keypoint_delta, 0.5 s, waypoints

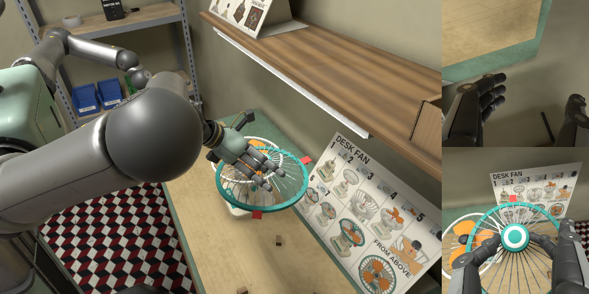R 48 503 591, 67 71 24, 33 1 -94, 44, tips 0 -32 144, 23 84 143, 0 30 146, -23 86 142. L -166 595 1091, 67 64 39, -20 -34 92, 105, tips 0 98 131, 23 -25 146, 0 -24 147, -23 -25 147. Base. Camera 850, -6 61 79, 100 10 0

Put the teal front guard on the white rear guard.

R474501630506500483495499510t500534486i500506496m500451474r500503498 L499500501501499499501499499t500501500i500499500m500500500r500500500 B500500500
